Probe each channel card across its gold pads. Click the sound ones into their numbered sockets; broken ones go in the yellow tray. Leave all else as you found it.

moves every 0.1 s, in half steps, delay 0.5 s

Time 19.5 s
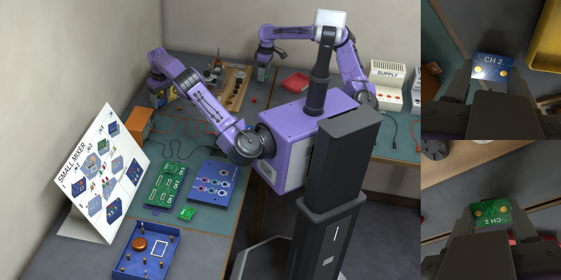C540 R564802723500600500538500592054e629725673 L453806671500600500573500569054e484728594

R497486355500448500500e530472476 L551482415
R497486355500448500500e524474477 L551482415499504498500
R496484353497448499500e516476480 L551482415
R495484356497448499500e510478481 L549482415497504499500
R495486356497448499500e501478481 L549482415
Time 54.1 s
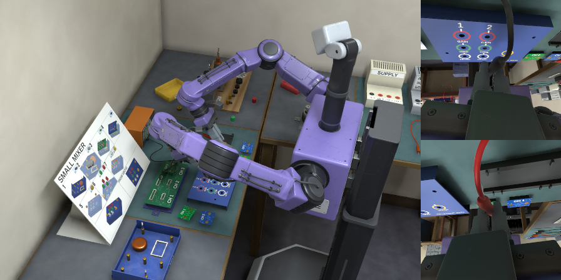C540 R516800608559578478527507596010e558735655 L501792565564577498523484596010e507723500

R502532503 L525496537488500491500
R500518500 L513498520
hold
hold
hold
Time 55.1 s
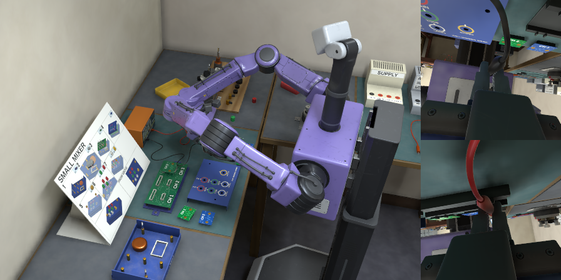C540 R524810625574565482523500597010e557741657 L514791585575564482523500597010e509729523

hold
hold
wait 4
R500484500
R502466499
R503444496502500503500e515466503
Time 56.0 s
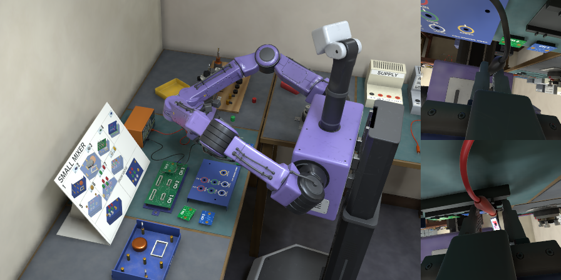C540 R524810625574565482523500597035e557741657 L514791585575564482523500597010e509729523

R510436492503500510500
R517450486505500522500
R526474481509500532503
R532494475511500540500
R535504472512500546505e569484553
R534506470511500549500e570490552
R534508470511500549505e567494547 L501500502
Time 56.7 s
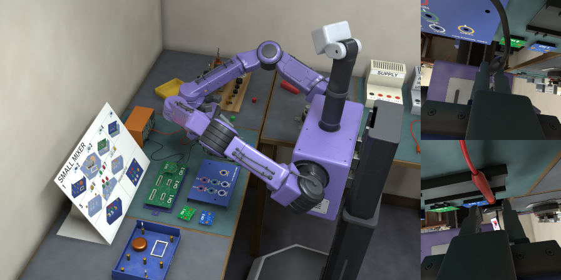C540 R524803624573566483523500597035e559737657 L514791585575564482523500597010e509729523

R532506471511500549500e565492539 L504506511
R534506470511500549505e562492534 L508516527
R532504471511500549500e559492529 L515532556
R534504470510498547506e556492526 L520546581
R532504471510498547500e550494520 L525558594
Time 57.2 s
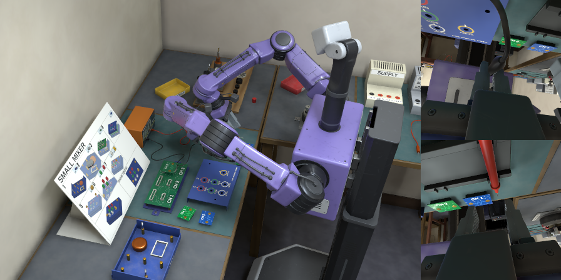C540 R531801619550586488523500597048e574731668 L514791585575564482523500597010e509729523

R530508472511500544509 L524564592
R522518478507500533500 L518566565
R514528488504500520500 L510562538
R506526494 L503550514
L500536504
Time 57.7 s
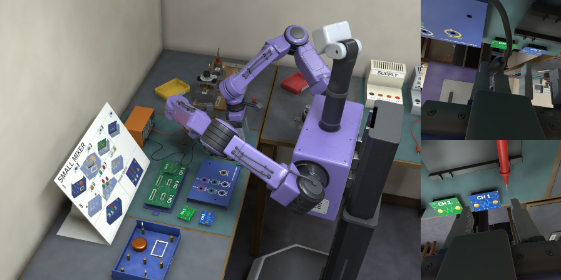C540 R537802613519598496523500597059e585729675 L516796593575564482523501597010e510736534

hold
hold
L500502500
hold
hold
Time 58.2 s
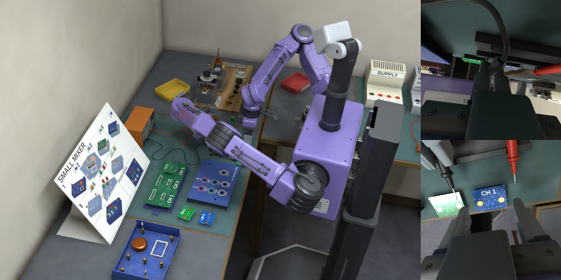C540 R541806610500600500523500597068e588730676 L519808604575564482523500597010e513747542

hold
R496512500500500500496 L500500500500500500525
R494524501
R492536502
R494538501
R498532501e488518502
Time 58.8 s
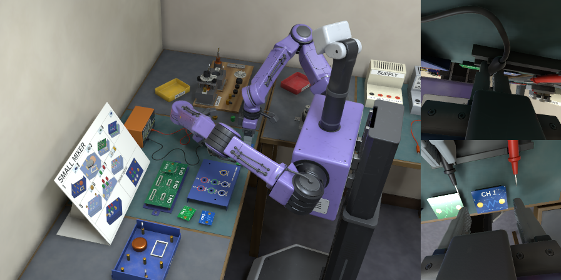C540 R541806610500600500523500597068e588730676 L518810604575564482523500597010e513747543

R500522500
hold
hold
hold
hold
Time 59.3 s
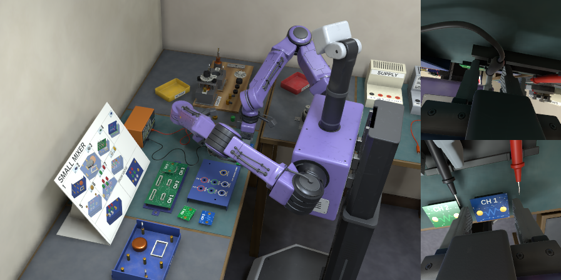C540 R540812610500600500523500597064e586732676 L518810604575564482523500597035e513747543

R500500500500500500480
hold
hold
hold
hold
hold
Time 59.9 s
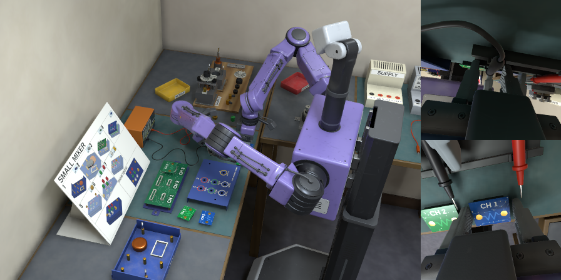C540 R540814610500600500523500597061e585733676 L518810604575564482523500597035e513747543

R500494500 L502486499
R500486500 L502472499
R500470500 L499446494501502502500
R501458497 L494430485502502503500
R495446496 L483430457504504511500
R489444492500502500500e504476491 L472444429508506518500e485412424
R474448482500504500500e488476482 L463462401509508525500
R458454473500506500500e468476472 L456474385511510528504
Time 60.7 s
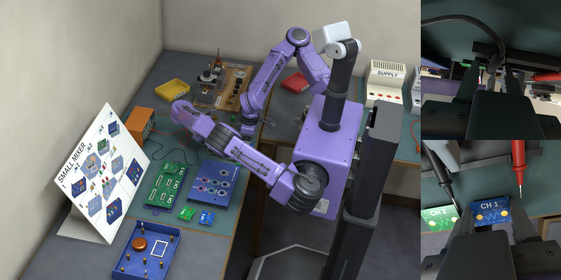C540 R540813611500600500523500597054e586732676 L519808604575564482523500597035e513745542

R436466463502508499500e444474458 L453482378512510530500
R419476453500510500500 L451484374513510532503
R407484449500512500500 L451484374513510532500
R402488443500512500500 L451484374513510532504
R399488442499512503500e420494430 L451484374513512532500e520454372
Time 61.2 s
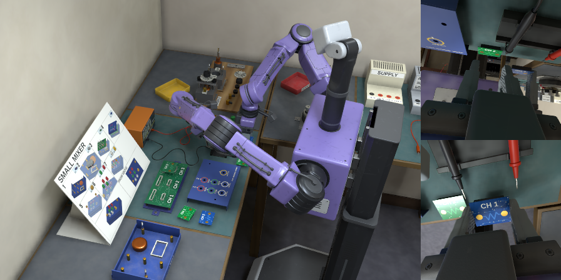C540 R538803609500600500524500597054e586727674 L514796593567572483526499597037e511728527

R398490440499512503500e422502426 L449482375511512533503e526466369
R396490441499512503500e427508426 L449482375510510531500e529478367
R396490441498512501500e430510420 L450482377510510531503e536486368
R397490443498512501500e433514416 L449482375510510531500e543498367
R397490443498514501500e438518413 L449482375511510533504e548508364
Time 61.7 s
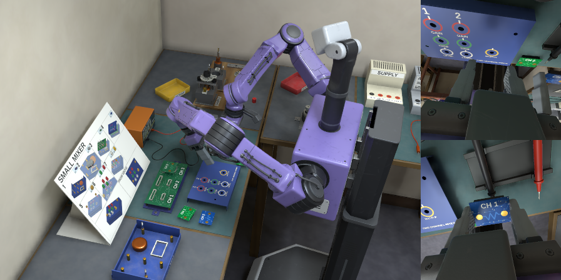C540 R521798599501600500531499595054e571723661 L505793568548587486533497594046e513714502

R397490443501514502500e440524408 L449482375511510533500e552524363
R397490443501514502500 L450482377511510533503e554538367
R403492444501512502500 L452482380510510531500e550564367
R413492450499510503500 L455484390509510529507e539592373
R433494462499508503500 L462486411508508523500e525600397
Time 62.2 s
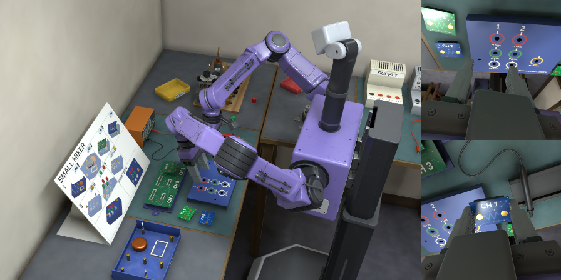C540 R501796587501600500539500592054e557725644 L495789543527596491540497592056e521712475

R453496473499506503500 L473492435504506516500e515588428
R473498488 L484494463e508554461
L492498482
hold
hold
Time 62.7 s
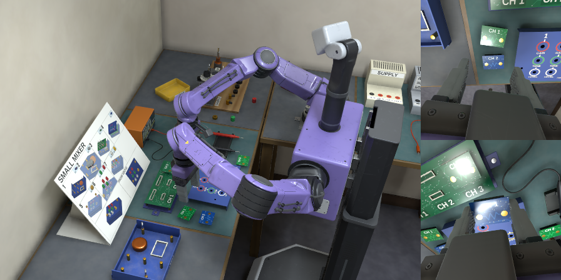C540 R482794576501600500547500588054e547732625 L486786519506600499547498588066e530725449

R500500500
hold
B502500504
B507500518
R500500500 B514500537
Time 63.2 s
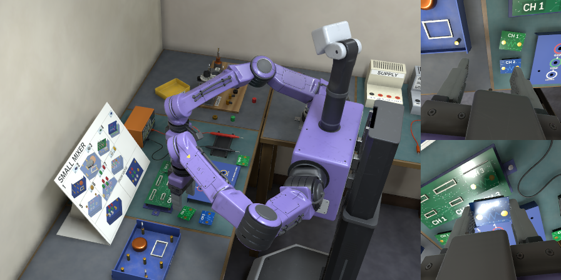C540 R477794574500600500548500588054e546733622 L483785513500600500549500587066e531732444

R498502497 B521501554
R497502495 L497502495 B525501563
L498502497501498502500 B526501564
B523501557
L503498501 B518501546
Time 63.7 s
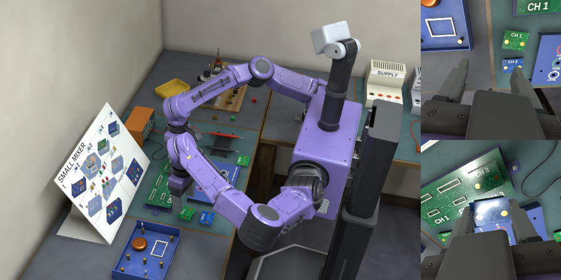C540 R474793569500600499544501590054e540733620 L483784508500600500544500590066e534732442

L503498501500500500500 B511500528
hold
R500498504 L500498504
R501498506 L501498506
hold
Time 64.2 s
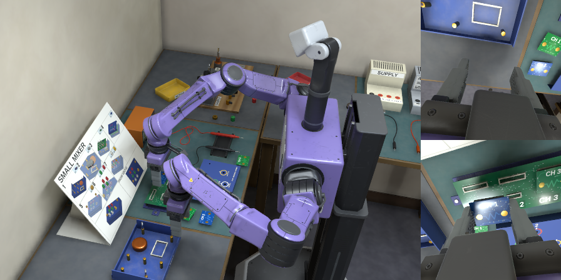C540 R461794543500600500525500597054e516733607 L482785486500600500524500597066e547732431

hold
hold
hold
hold
R500512500
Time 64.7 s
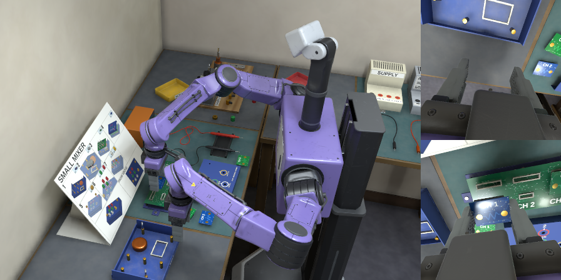C540 R461794541500600500523500597054e514733606 L483785484500600500523500597066e548732431

R498526501
R497538499
R497540499
R500530500
R500516500
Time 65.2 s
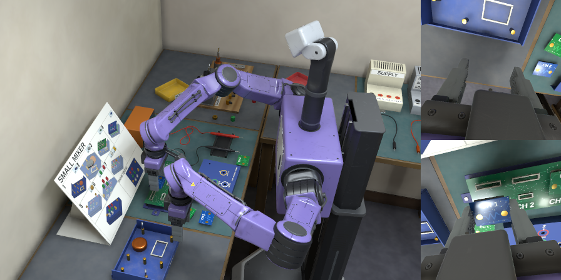C540 R460794541500600500523500597054e514733606 L483785484500600500523500597066e548732431

hold
hold
hold
R500508500
R500516500
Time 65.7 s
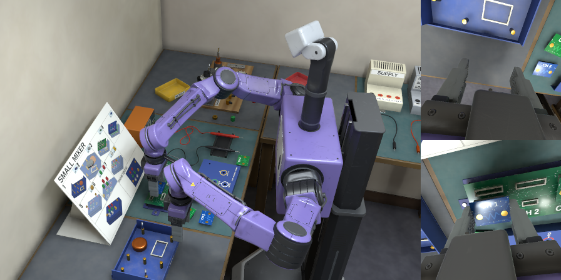C540 R460800541500600500523500597054e513736606 L483785484500600500523500597066e548732431

R500528500
R500536500
R500536500
R500532500e495518503
R500526500
R500524500
R500524500
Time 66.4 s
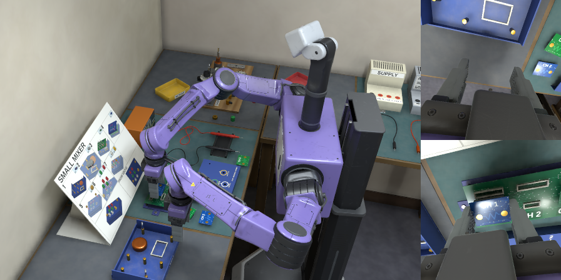C540 R460803541500600500523500597054e513737606 L483785484500600500523500597066e548732431

R500524500
hold
hold
hold
R500526500
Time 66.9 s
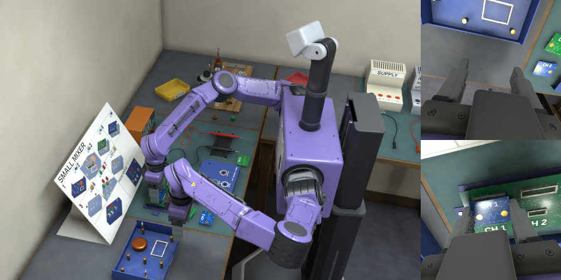C540 R460808541500600499523501597054e512740606 L483785484500600500523500597066e548732431

R500528500
R500530500
R500532500
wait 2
R498530501
R500524500
R500518500
R500510500
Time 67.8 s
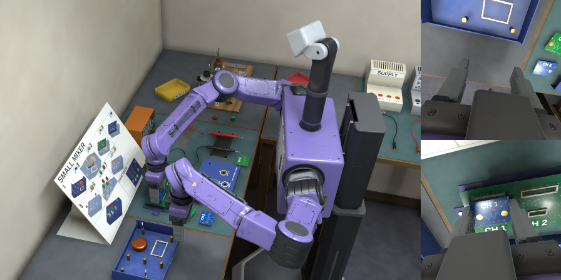C540 R460808541499600499524501597054e512740606 L483784484500600500523500597066e548732431

R500504500
R500498500
R500496500
hold
hold
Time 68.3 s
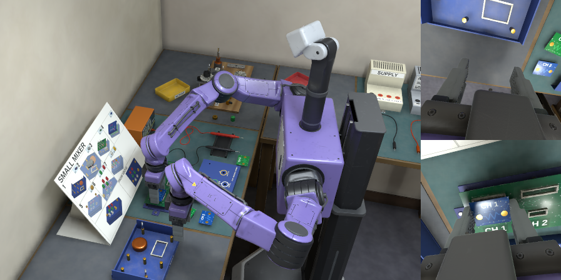C540 R460808541500600500523500597054e512740605 L483785484500600500523500597066e548732431

hold
R500496500500500500510
R500496500500500500507
R501498502
hold
hold
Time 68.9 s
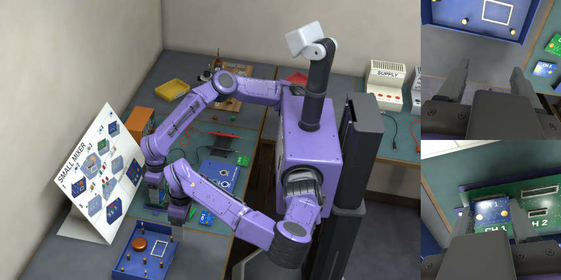C540 R460808541500600500523500597054e512739606 L483785484500600500523500597066e548732431

hold
R500480500
R505462497500498500500e504486503
R524450485500490500500e507476501
R550454470500480500500e509472504
R578472452500468500500e511472499
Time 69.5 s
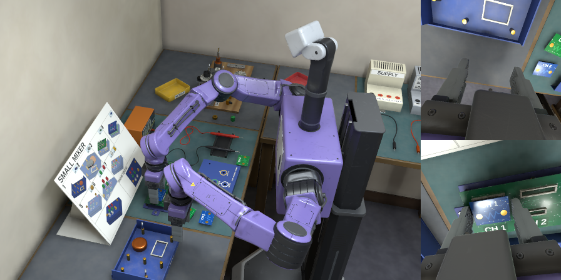C540 R460808541500600500523500597061e512739606 L483785484500600500523500597066e548732431

R598490438500460500500e510476494
R605504435500454500500e509482488
R598508438500452500503e506492485
R575506454500452500500e502500487
R550504470500450500500e498508492
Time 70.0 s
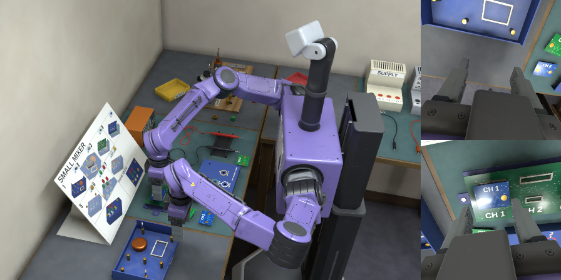C540 R466800537500600500515500599061e514734606 L483785484500600500523500597066e548732431

R526502485500438500500e493518499
R512502493500422500500e489526504
R503500498500398500500e484536509
R500500500502384499500
R500500500502396499500
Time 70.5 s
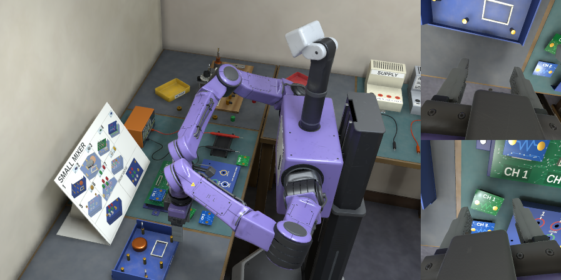C540 R484801527499600500482500598064e515732604 L483785484500600500523500597066e548732431

R500502500500420500500e490532506
R500508500500444500500
R501518502500460500500
R499528503500476500500
R500534500500488500500
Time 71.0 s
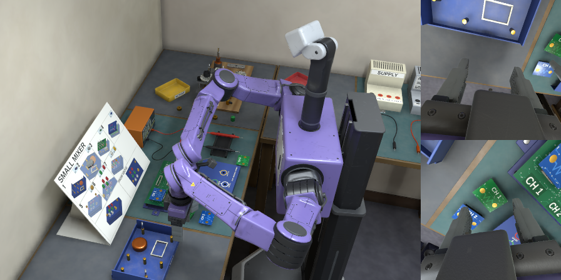C540 R485801526500600500426500567064e512739605 L483785484500600500523500597066e548732431

R500526500
R500516500
hold
hold
hold
